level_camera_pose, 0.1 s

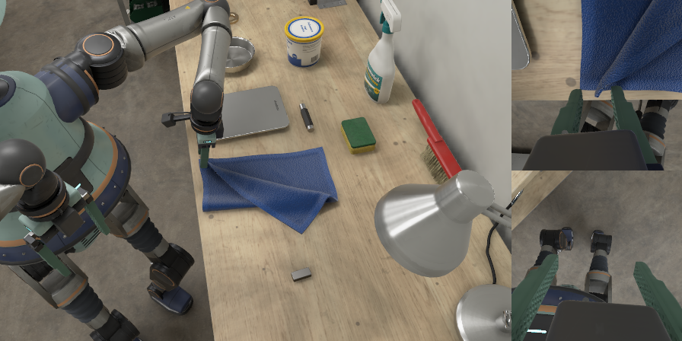R -333 652 349, 0 100 0, -56 0 -83, 80. L -186 846 696, -20 97 11, 17 14 -97, 30. Camera 889, -5 79 61, 100 6 0
R417663337500600500444500417080 L453712424480597511517514403030

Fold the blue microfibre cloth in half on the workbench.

L455709422480597511515514402030
